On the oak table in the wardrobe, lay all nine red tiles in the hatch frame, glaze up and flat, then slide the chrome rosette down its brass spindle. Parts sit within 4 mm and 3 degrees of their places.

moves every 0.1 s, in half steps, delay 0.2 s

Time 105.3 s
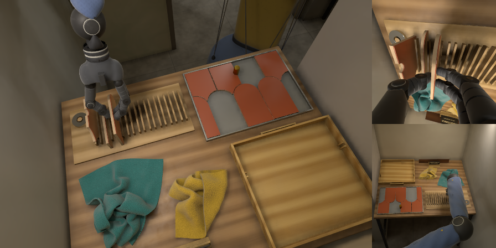C564 R438656335496591460595516527004t500487676i515513678m485512678e429549476

R504458501
R512434503500500500500
R526422505501500498500
R558440507503500492500e512476496
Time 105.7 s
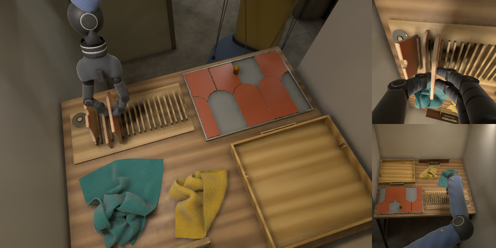C564 R438651335496591460595516527004t500487676i515513678m485512678e429547477

R589470510504500486500m500485493e511490490
R601490511505498484500e509502487
R605498511505498484500
R606502514505500484500
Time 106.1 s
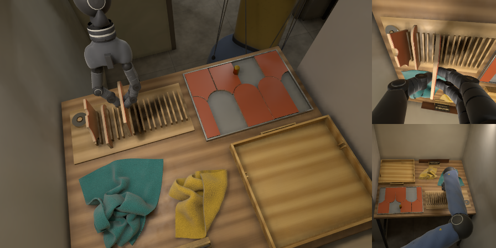C564 R452641337503592461596509528003t500487676i515513678m485512678e431541478

R606500514505500482500
R604500513505500482500
R604502513505498482500e506518480
R607500512505498482500
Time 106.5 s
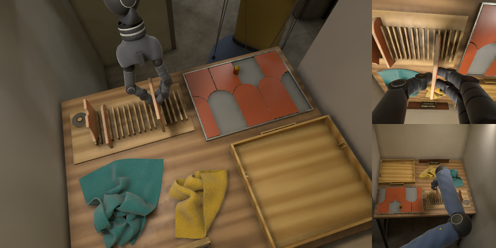C564 R475642340514593465596496528003t500487676i515513678m485512678e432543475

R606498514505500482500
R606500514505500482500
R602502512504500483500e508526477
R602504512505498484500e509526475
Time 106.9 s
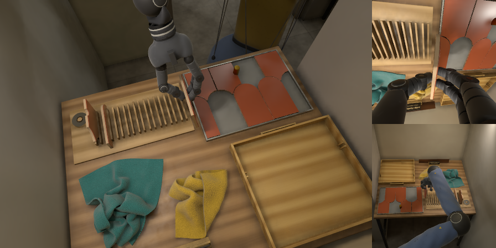C564 R498643343526591468595483528003t500487676i515513678m485512678e433547472

R599506512505498484500e506534476
R583518511504500486500e505536477
R568526509503500488500e504538479
R551530507502500489500t500516493i500483493e498542484
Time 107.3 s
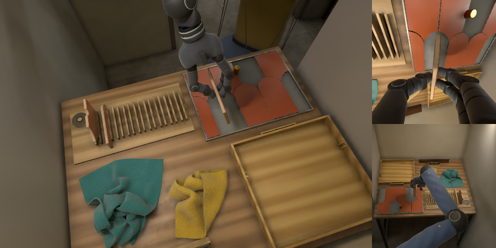C564 R519645345536589471592472527003t500487676i515513678m485512678e435552466

R534530506e498536489
R521522504501500496500e498528492
R515512503e499518494
Re499510497
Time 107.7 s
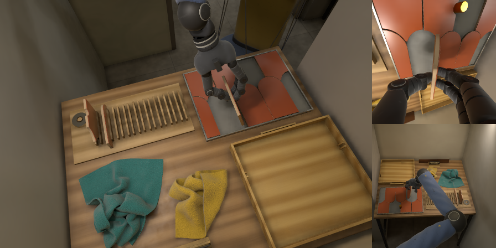C564 R529652347541587473590466526003t500487676i515513678m485512678e436559463

hold
R502496501
hold
hold
R502506501499496497500
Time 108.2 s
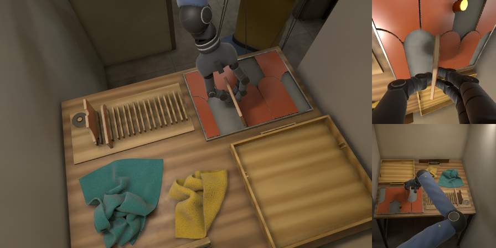C564 R530654347542587473590465526003t500487676i515513678m485512678e436560462

R504514501499494497500
R504516501
R504510501
R502508501
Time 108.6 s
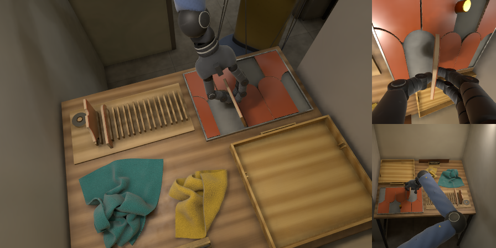C564 R531656347544586474589464529003t500487676i515513678m485512678e435562462

R502508501
hold
hold
hold
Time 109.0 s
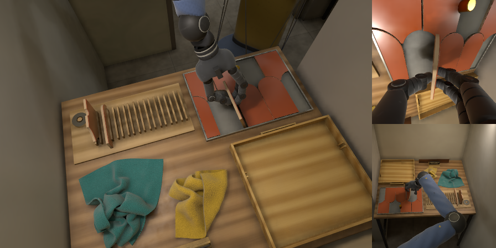C564 R530659347544586474589464529003t500487676i515513678m485512678e435564461

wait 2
Rt500501500i500506499m500506499
Rt500501500i500508501m500507500
Rt500500499i500508500m500506499
Rt500499500i500509501m500508500
R503500502t500499500i500510501m500510501
Ri500511501m500512502
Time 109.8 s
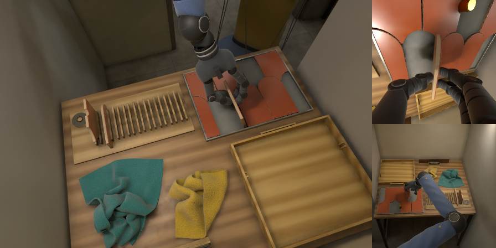C564 R530659347544586474589464529009t500487676i515520678m485518678e435564461

Rt500501500i500511501m500512502
Ri500511501m500511501
Ri500511500m500510500
Ri500510500m500510500
